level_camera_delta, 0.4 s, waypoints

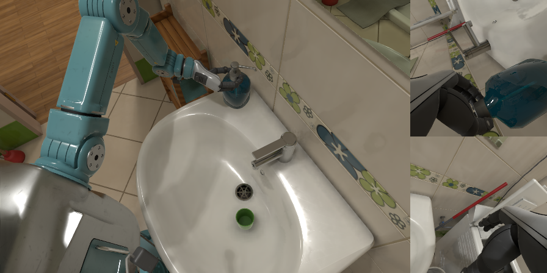R -30 468 -74, 0 100 0, 96 0 -29, 96, tips 15 -12 123, 21 106 124, 4 106 125. L 1 705 584, 80 36 47, -51 0 86, 31, tips 15 -23 124, 21 -70 125, 3 -69 125. Camera 1712, -12 88 46, 99 13 0

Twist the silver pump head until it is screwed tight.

R500500501 L498505502499554501485t505471490i499518494m501511496
